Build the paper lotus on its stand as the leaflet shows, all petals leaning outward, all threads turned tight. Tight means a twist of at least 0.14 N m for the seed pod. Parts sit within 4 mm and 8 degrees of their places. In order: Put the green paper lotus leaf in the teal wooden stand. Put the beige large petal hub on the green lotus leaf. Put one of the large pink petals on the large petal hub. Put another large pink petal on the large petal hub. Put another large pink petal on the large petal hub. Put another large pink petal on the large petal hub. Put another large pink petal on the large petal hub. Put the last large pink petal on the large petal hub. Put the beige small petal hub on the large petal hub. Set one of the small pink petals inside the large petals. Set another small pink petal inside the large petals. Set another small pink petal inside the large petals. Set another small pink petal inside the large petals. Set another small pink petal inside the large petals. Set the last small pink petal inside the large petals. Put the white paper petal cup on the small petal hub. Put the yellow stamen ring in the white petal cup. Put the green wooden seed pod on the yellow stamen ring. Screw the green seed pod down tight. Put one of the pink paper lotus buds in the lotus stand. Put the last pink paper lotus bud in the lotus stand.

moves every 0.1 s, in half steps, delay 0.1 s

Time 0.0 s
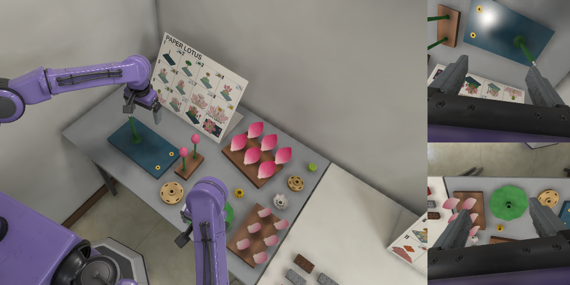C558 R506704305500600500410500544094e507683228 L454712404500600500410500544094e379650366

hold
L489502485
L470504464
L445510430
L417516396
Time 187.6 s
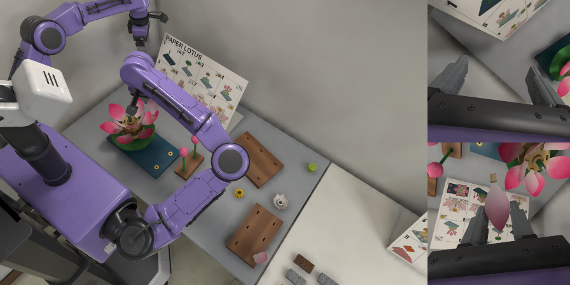C558 R460693407505595531401501512037e519660336 L445709483500600500499500400094e391643419

R355576594502430502500e412586606
R382612576504442502500e428600585
R416628554504460502500e454602557
R450624533504476502500e478588533
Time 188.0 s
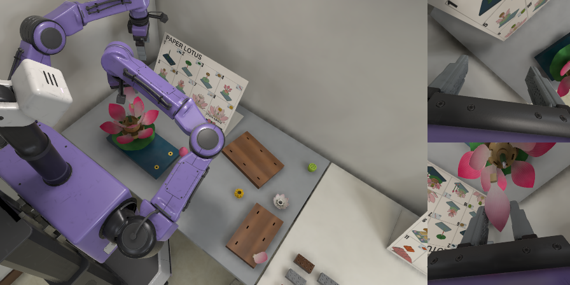C558 R438702422492595530404501474037e505671354 L445709483500600500499500400094e391643419

R475596514e491566517
R490560505e500538506
hold
hold
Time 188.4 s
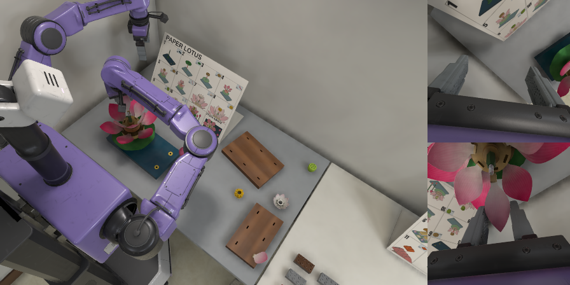C558 R432719426489595530407500464037e502682358 L445709483500600500499500400094e391643419

hold
hold
hold
R500506500498500500500
R498510500498500498500
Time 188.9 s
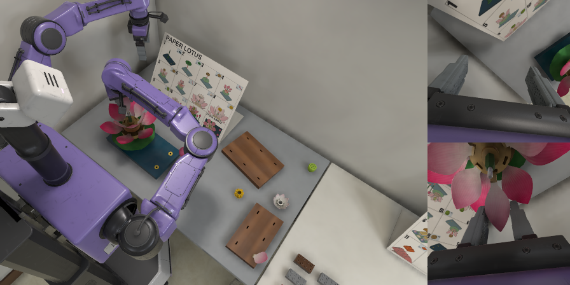C558 R431720426488594531407500464037e502683358 L445709483500600500499500400094e391644419

R498514500
R498514500
R500516500
R500518498
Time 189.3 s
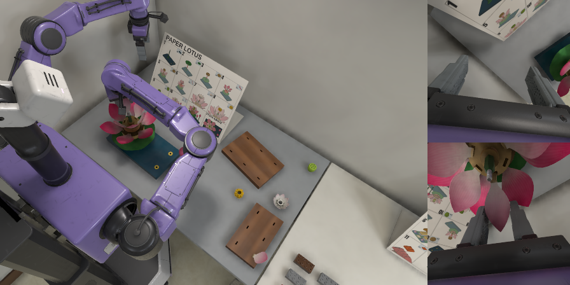C558 R431722426489595530407501464037e502683358 L445709483500600500499500400094e391644419

R500520498
R500522498
R500520500500498500500
R500516500e502518500
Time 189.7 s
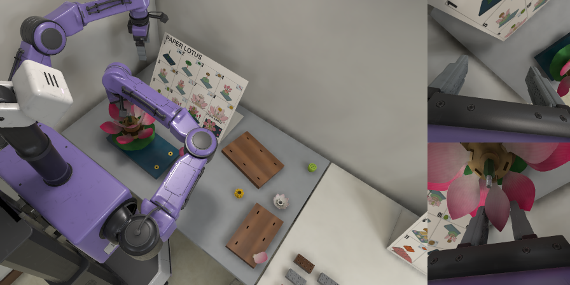C558 R431725426489595530407501464037e502685358 L445709483500600500499500400094e391644419

hold
R498504500500498500500
hold
hold
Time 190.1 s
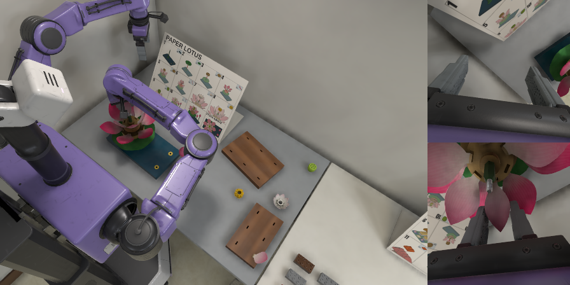C558 R431727426489595530407501463037e502687358 L445709483500600500499500400094e391643419

hold
hold
R502500500500500500511
hold
hold
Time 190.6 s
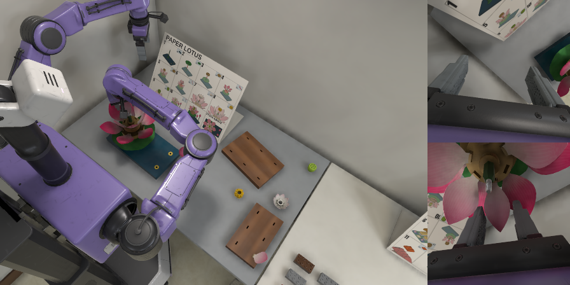C558 R431727426489595530407501462048e502687358 L445709483500600500499500400094e391643419

R500500498
hold
hold
hold
